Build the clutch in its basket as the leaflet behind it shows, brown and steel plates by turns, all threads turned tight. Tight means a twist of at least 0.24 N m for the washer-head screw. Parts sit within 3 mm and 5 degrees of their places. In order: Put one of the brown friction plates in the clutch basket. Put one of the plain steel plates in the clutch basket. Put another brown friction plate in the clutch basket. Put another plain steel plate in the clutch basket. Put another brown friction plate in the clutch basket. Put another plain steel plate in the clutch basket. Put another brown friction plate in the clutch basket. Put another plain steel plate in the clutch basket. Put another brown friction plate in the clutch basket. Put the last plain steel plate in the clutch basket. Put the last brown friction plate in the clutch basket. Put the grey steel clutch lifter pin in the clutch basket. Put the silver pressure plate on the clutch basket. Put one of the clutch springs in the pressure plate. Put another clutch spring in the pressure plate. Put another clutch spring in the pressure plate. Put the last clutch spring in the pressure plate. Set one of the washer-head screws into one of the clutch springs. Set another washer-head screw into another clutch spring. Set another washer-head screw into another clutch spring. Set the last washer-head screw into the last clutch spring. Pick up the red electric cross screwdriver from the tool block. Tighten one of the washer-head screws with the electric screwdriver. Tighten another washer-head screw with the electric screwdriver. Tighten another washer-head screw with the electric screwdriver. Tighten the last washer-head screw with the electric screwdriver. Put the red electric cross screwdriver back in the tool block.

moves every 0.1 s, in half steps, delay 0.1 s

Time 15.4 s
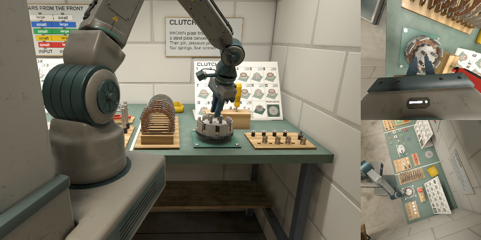C518 R527570472488595530469467589018e475455425

R421474553484514496500e419492514
R420476556484514496500e423498515
R422478555485514498500e427502514
R422476555485514498500e428508516
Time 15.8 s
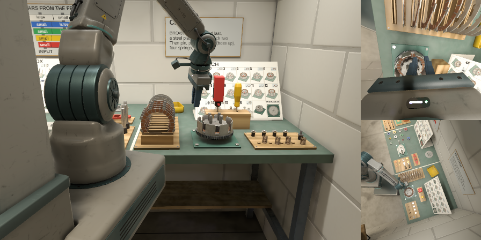C518 R510564483493598520478479595018e458454428

R420476556484514496500
R420480556486514496500
R420486556487516497500
R420492556485516498500
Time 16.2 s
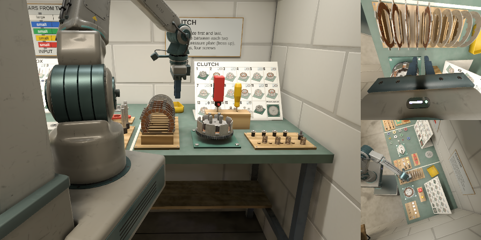C518 R493560495497599510488490599018e444457431

R418500556484514496500
R423504553484514496500
R451504532
hold
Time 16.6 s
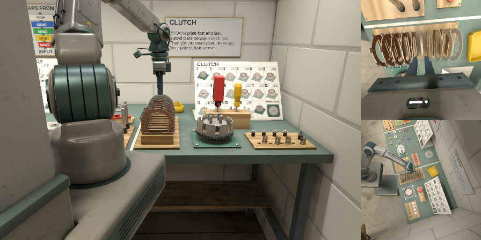C518 R478560506500600500497500600018e434465437

hold
hold
R504514501501500502500
R510528499e502516516
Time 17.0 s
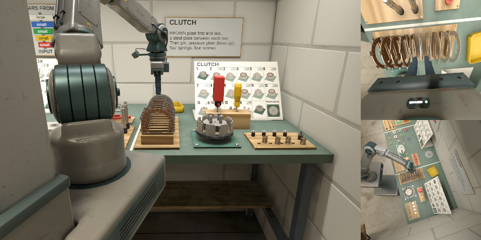C518 R478561506499600500497500600018e435465438

R508546500
R502552501
R500536500
hold
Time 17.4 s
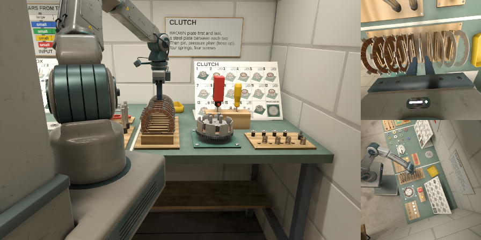C518 R479570506499600500497500600018e435469442

R499500498
hold
R500500500500500500482
hold
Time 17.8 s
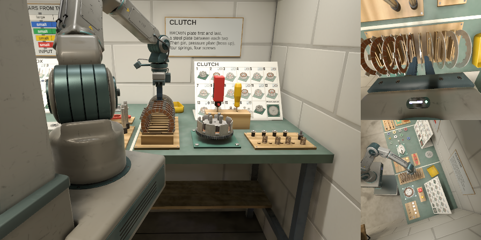C518 R479571505499600500497500600003e435469442

hold
hold
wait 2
R500452500
R500406500
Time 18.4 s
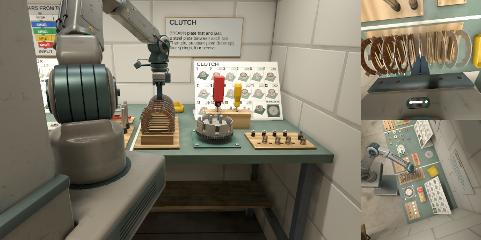C518 R479567506499600500497500600002e435467440

R501382498
R505388496501500502500
R516394491507496504500
R529406484517494508500e525452447
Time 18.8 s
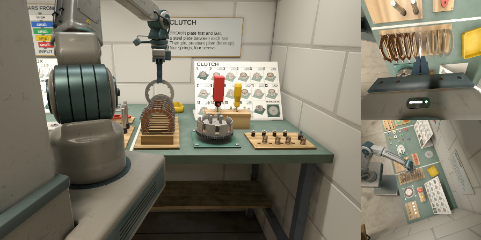C518 R480543505498600502496497600002e437458431

R543440475526490509500
R551480473532488512500
R556504472535486513500
R556514470535486513500
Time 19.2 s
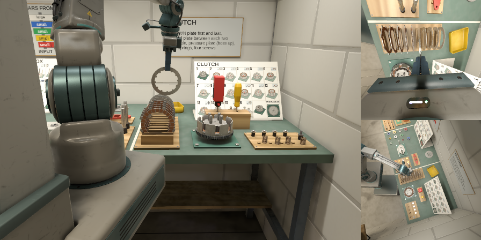C518 R491536500489596524489475596002e447449419

R554520470534486511500
R552526471534486511500
R554530470533486514500
R554532470533484514500
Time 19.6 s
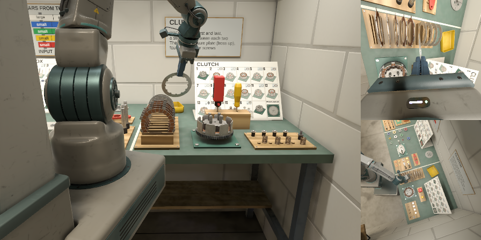C518 R502541493476586546483450585002e460446415

R554534470534484511500
R553536468534486511500
R553536468535486513500e574536533
R556534470535486513500
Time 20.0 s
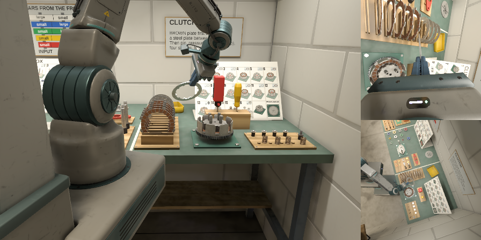C518 R514549487463569562481429568002e475451419

R555536468534486511500
R554536464534486511500
R554536464534486511500
R555534466535486513500
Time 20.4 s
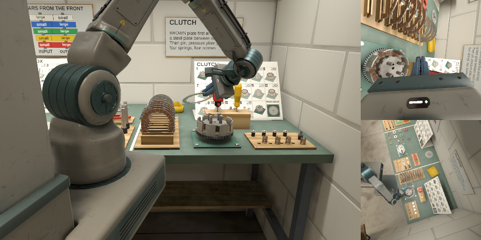C518 R526556479451548573482413545002e495463425

R554534464535486513500
R552536465532486512500
R547542468530488510500
R540544472526490509500e582578475
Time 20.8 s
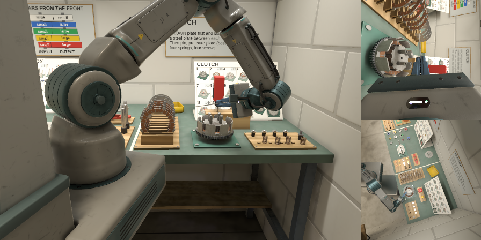C518 R537564472441524577487403521002e516481424

R524528483514494506500e553548475
R509508493505498503500
hold
hold
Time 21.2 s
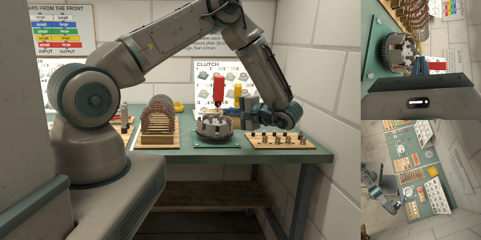C518 R540568470438517577490401514002e523488421

hold
hold
R500514500e512508490
R502530499502500499500e522518483
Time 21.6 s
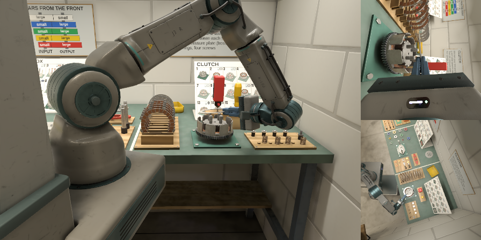C518 R540569470438517577490402514002e523488420

R504538499e523526487
R502536499
R500522500
R500508500500502500500
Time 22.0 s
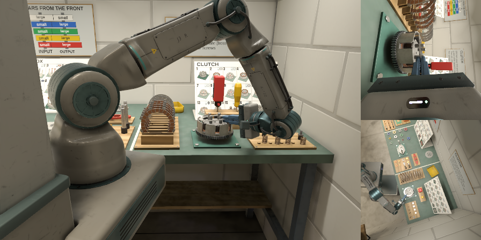C518 R541576470438517577489401513002e527493419

hold
R500498500
R500500500500500500510
R500500500500500500507
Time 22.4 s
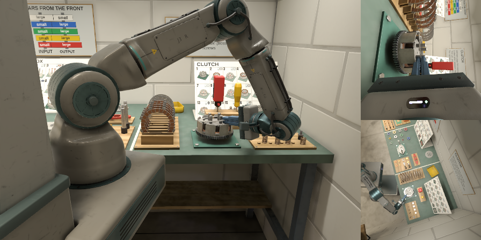C518 R541575470439516577490401513010e527492419

hold
hold
hold
hold
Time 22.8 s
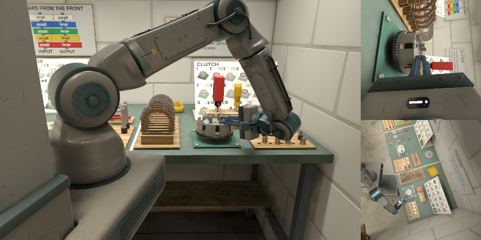C518 R541576470439517577490401513007e527493419

hold
R517496481
R530492465498500499511
R526492468489500491500
R514498482479500483500
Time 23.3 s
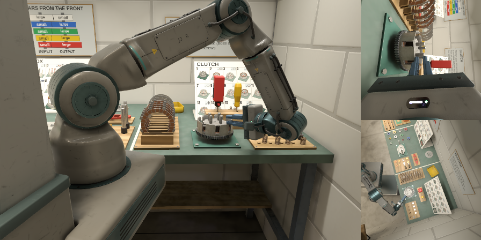C518 R544574467439520577487402515017e527491417

R512504484473500478500
R505496495473500477500
R499494498473500477500
R501496498473500478500
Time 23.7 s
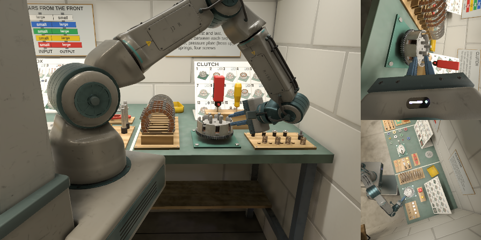C518 R545574464444544570472410534018e520481419

R503496497474500480500
R503494497473500478500e452466522
R503494495473500478500
R503496495476500480500
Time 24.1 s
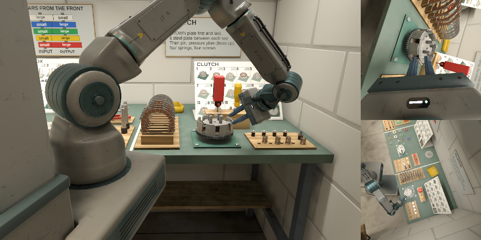C518 R546573463453565559459424551018e510474423

R503498497484500488500
hold
hold
hold
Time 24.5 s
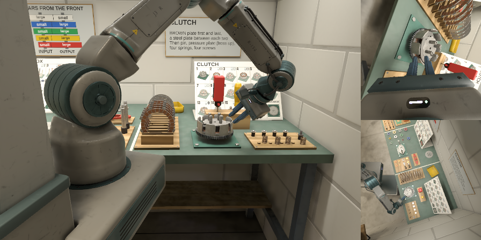C518 R547573463456572554455430556018e506472424

R494504508489500491510
R489510513479500483500
R485514514475500478500
R491518511476500480500
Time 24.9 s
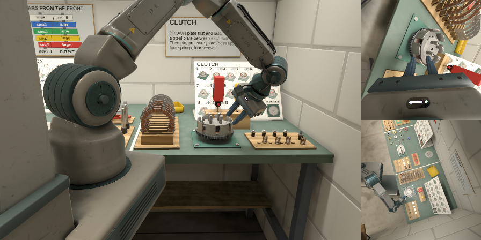C518 R545575465464582545449443564028e499469428

R496522507481500485500
R499530504487500489500
R500534500489502491500
R501530502490502493500
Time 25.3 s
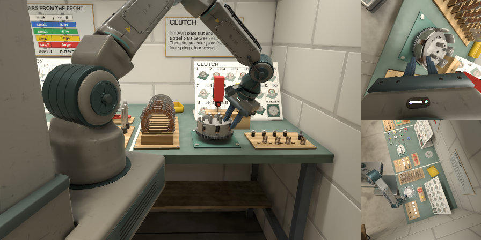C518 R544581466472590535444455570028e494470432

R499518502495500495500
hold
R499500498
hold
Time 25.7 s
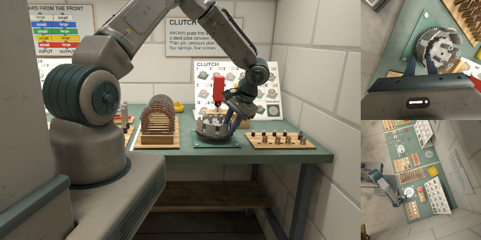C518 R544583466474591533443458571028e494471434

R500494500500500500490
R495460497498502499500e476478494
R482428497496506499500e452456484
R452430499491514496500e428444481
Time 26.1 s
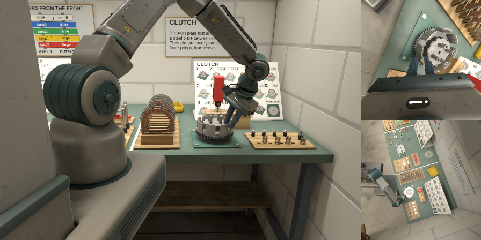C518 R542575466475592532444460573018e489466432

R424452503486522496500e410444482
R408464505484526494500e401448480
R405468504482528495500e400454476
R405472504482528495500e403460473
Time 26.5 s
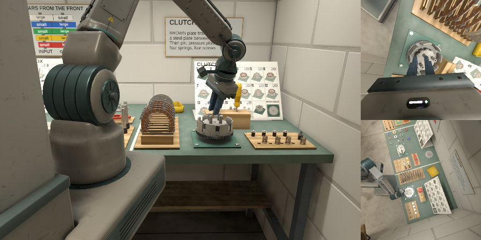C518 R522566466486596523459473587018e468455427

R404476506482526495500e406468470
R402480505482526495500e411476471
R402482505482528495500e411482473
R402486505482528495500e412490477
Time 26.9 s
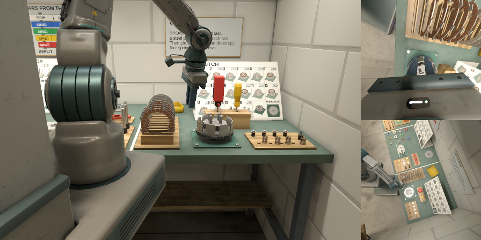C518 R504561467493599514475485595018e449449421

R400492505482528495500
R400494505482528495500
R407494503482526495500
R440496502489518497500
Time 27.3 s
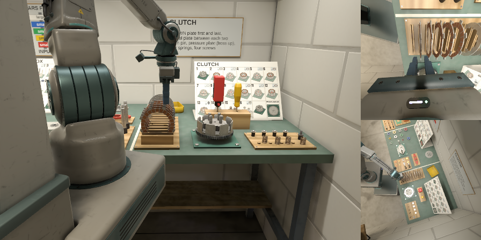C518 R483560468499600502494498600018e431450416

hold
R500500500
hold
R498502501
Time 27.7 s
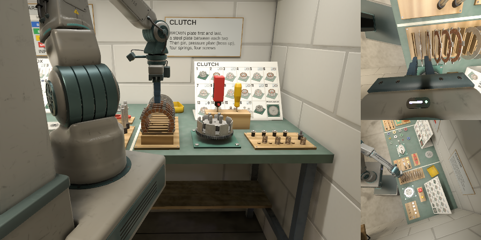C518 R480560468500600500497500600018e429450416

R500518500
R502534499
R501542502
R501538502e498520530
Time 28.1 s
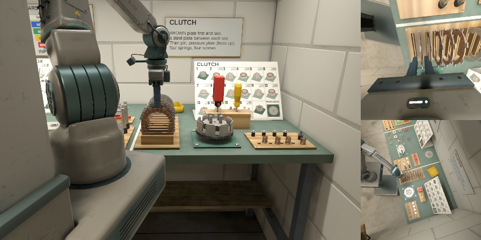C518 R480566468500600500497500600018e430452420

R500524500
hold
hold
hold
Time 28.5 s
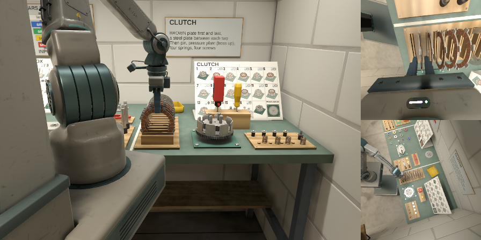C518 R480569468500600500497500600018e429454422

R500500500498500501482
hold
hold
hold
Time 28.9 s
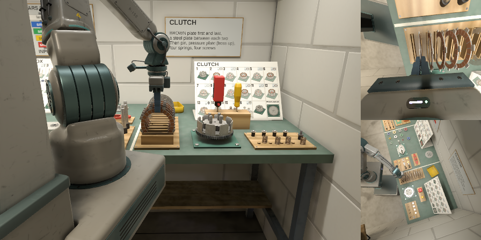C518 R480569468499600499497501600002e429454423

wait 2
R500454500
R502410499
R501388498
R503390497502500501500e508464433
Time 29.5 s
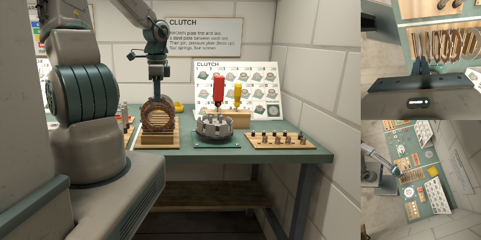C518 R480553468500600500497500600002e429448413

R512394499507498502500
R523400500514496504500
R539426499522496506500
R550458501531494508500
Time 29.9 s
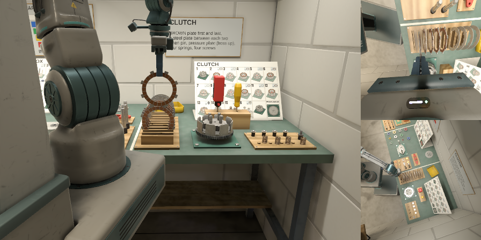C518 R485533468497599510495490599002e437440397

R553484504535492507500
R553498504536492509500
R551510504536492509500
R552518502538492508500
